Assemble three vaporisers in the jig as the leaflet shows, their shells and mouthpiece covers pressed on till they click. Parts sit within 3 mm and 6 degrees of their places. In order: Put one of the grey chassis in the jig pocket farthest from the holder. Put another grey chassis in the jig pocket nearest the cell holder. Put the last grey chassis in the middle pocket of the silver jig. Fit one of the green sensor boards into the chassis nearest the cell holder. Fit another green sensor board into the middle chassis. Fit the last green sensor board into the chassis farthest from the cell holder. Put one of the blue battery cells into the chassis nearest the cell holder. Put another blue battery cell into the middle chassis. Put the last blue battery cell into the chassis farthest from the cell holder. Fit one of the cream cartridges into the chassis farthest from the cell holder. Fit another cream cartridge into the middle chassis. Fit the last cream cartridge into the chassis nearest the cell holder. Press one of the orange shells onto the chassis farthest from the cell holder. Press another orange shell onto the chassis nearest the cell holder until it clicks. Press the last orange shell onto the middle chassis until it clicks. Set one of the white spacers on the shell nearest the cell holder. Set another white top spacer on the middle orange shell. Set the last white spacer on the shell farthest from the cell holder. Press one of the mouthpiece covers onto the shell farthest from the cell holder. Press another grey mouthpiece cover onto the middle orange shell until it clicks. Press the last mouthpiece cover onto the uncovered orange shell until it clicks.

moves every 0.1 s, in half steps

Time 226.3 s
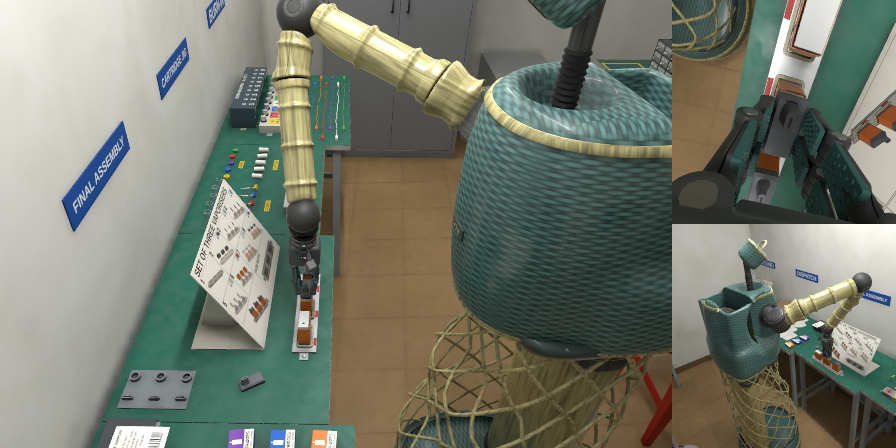C537 R476753515500600500400500501030e474594579

R501508497
R501508497
R500508500
R500508500
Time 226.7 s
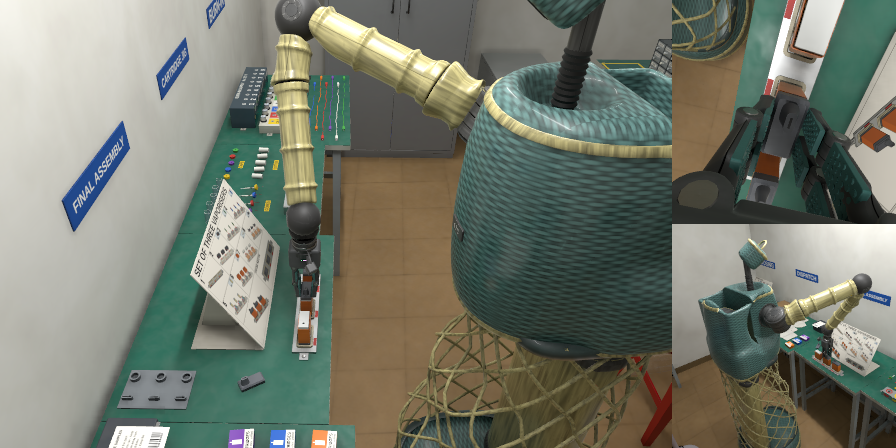C537 R476755515500600500400500501030e474596579

hold
hold
hold
R500506500
R500512500
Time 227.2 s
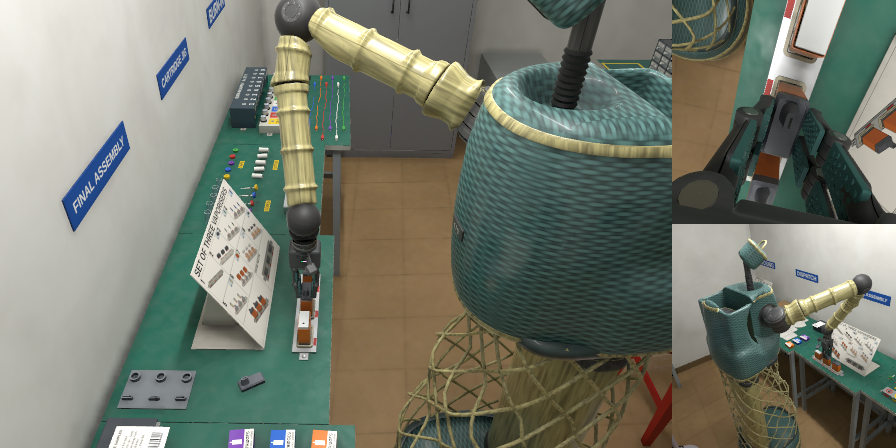C537 R476756515500600500400500501030e473597579

R499514498
R500520500
R500524500
R500530500
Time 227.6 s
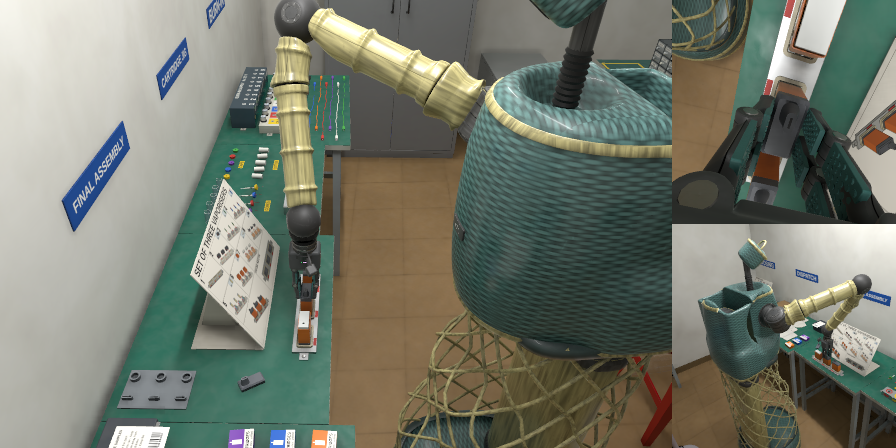C537 R476757515500600500400500501030e473597578

hold
hold
R502516499
R502504499499500498513
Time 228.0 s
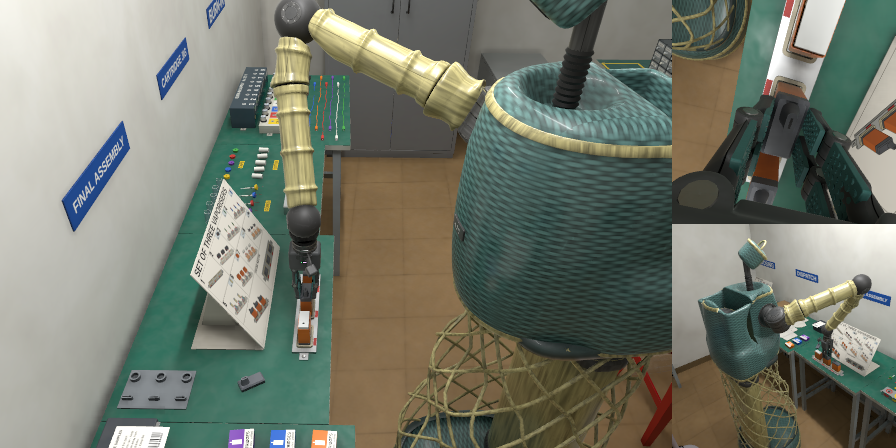C537 R476757515499600500400499501030e473597578

R502500499
hold
hold
R500494500
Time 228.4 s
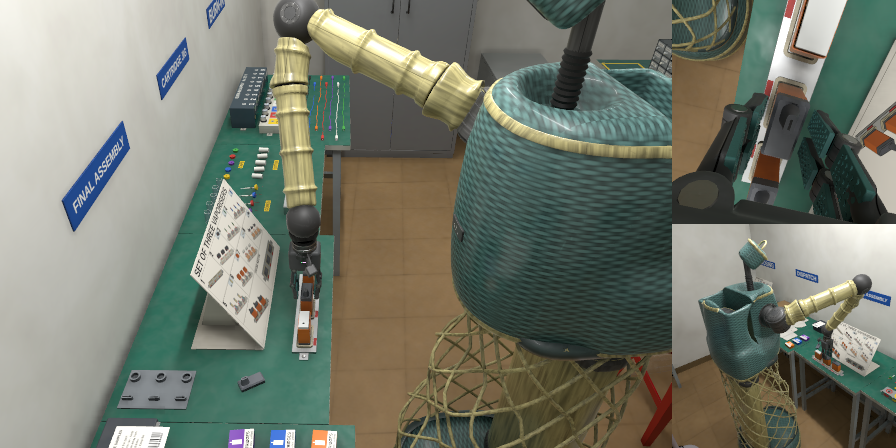C537 R476757515500600500400500501043e473597578

R500478500
R499460498500502500500
R492444486500510500500e518454497
R486442469500518500507e513456490
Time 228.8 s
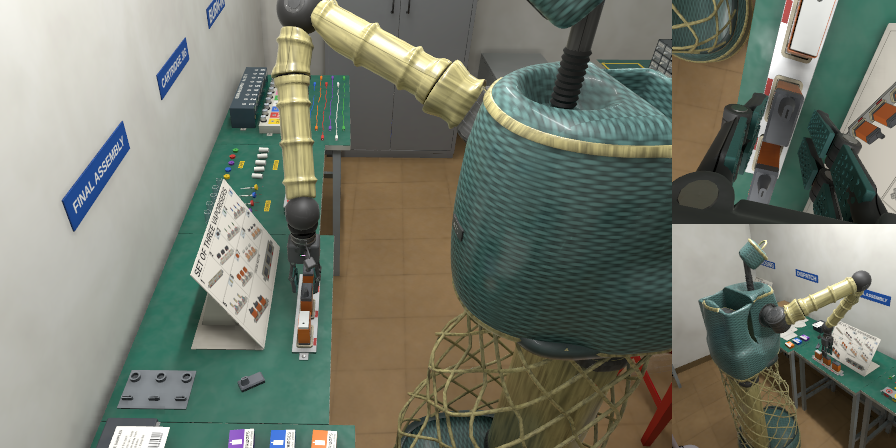C537 R475749514500600500400500505043e476590578

R473458446500526500500e497476469
R463480428500532500500e479498457
R461496423502536499500e469514448
R459504424500536500500
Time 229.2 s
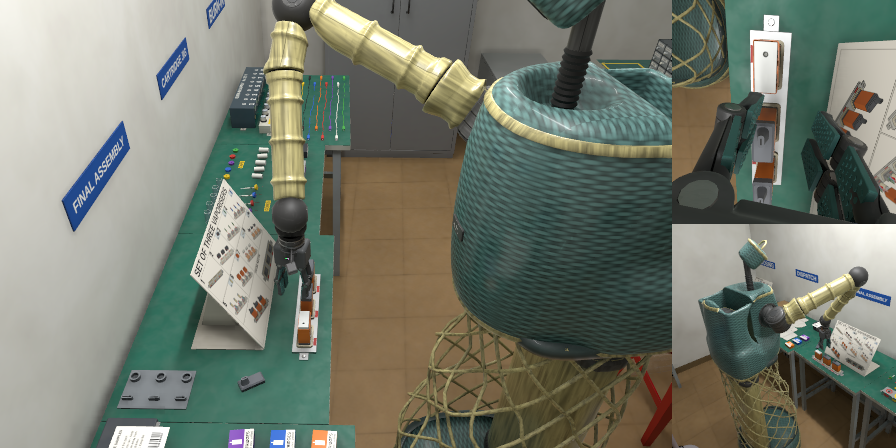C537 R469743502500600500403500524050e472588570

R463512422498536501500
R462518425500536500500
R462524425500534500500e467536444
R460528425498534501500
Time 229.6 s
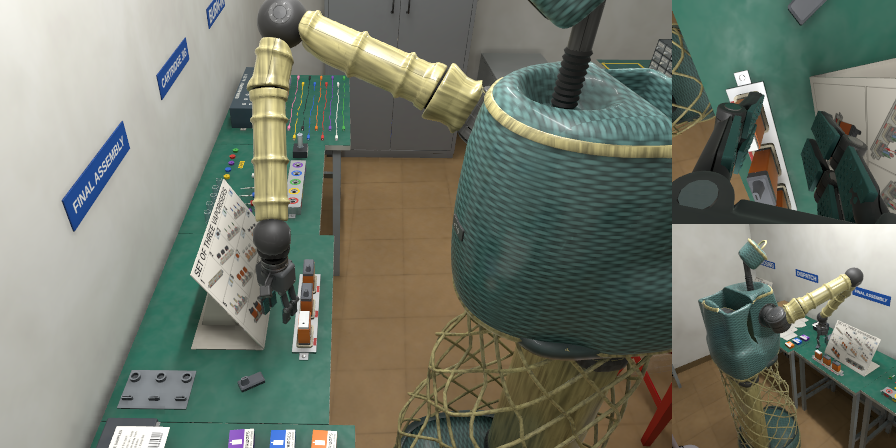C537 R459747484501600501415500552050e465594556

R462530429498536501500
R463530428498536501500
R463530428499534503500e477540440
R465532432501534502500e479542446
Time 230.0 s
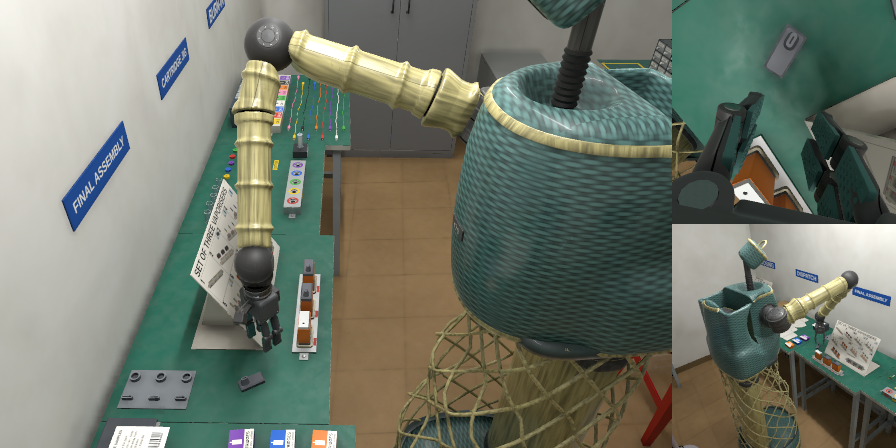C537 R451753468500600500432500573050e459602543

R468534440500532500500
R472534451498528501500
R480534460499520503500
R487532473499512503500
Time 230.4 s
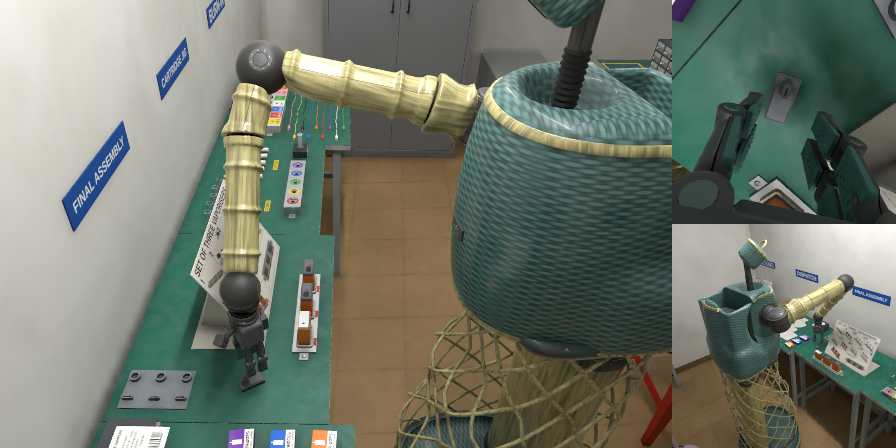C537 R445761457500600500449500586050e456611532

R494530485500506500500e494526485
R497524497e496524495
hold
R501504502
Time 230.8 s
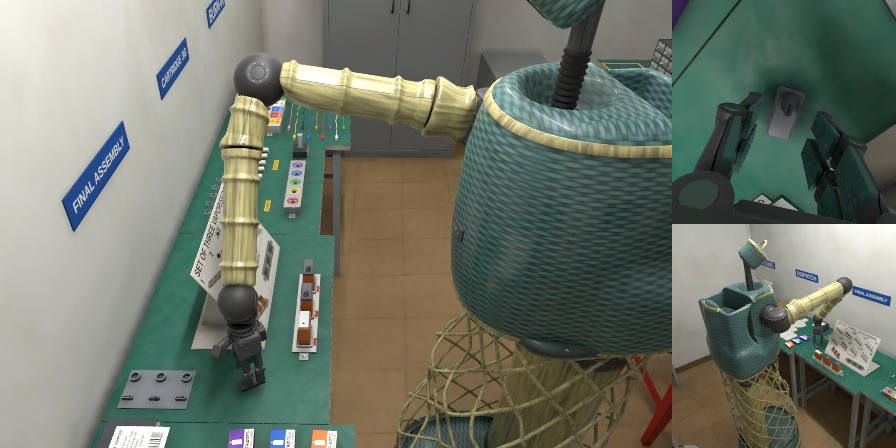C537 R444766455501600500451500587050e455615530

hold
hold
R500514500
R500528500
